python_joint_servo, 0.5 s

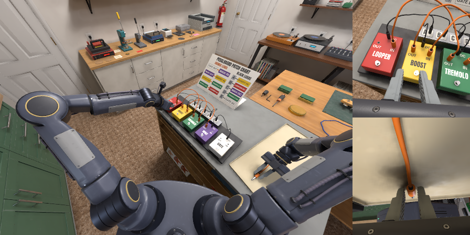R joints 41 38 -8 93 -3 80 10, 270 -401 22, -43 56 -70, -79 -61 0, 20. L joints 34 37 56 106 -73 27 26, 574 110 179, 60 -38 -71, -53 -85 0, 25. Torso joints 578. Base. Camera 50 9 687, 64 8 -77, 12 -99 0
right.servo_j([0.712, 0.657, -0.140, 1.626, -0.051, 1.392, 0.180])
right.gripper.move(0.020)
left.servo_j([0.596, 0.649, 0.971, 1.843, -1.271, 0.476, 0.456])
left.gripper.move(0.025)
torso.move(0.578)
base.move(0.000, 0.000, 0.000)

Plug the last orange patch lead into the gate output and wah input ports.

right.servo_j([0.714, 0.659, -0.140, 1.623, -0.051, 1.394, 0.179])
right.gripper.move(0.000)
